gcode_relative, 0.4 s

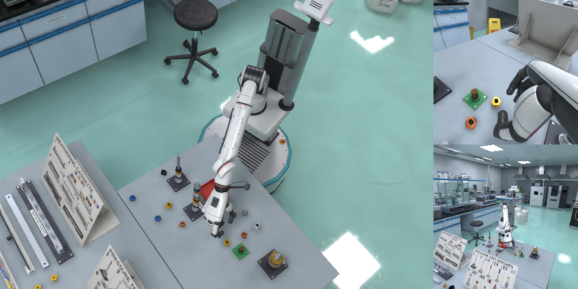R 759 341 79, -3 42 -91, 100 3 -1, 26, tips 24 34 155, 24 100 157, 9 62 105, -14 57 94, -30 55 85. Base. Camera 1403 615 1805, -47 -28 -84, -61 79 8

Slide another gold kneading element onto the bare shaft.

G91 G1 X26.0 Y12.4 Z-34.0 A0.1 B0.2 C1.3 S25.0
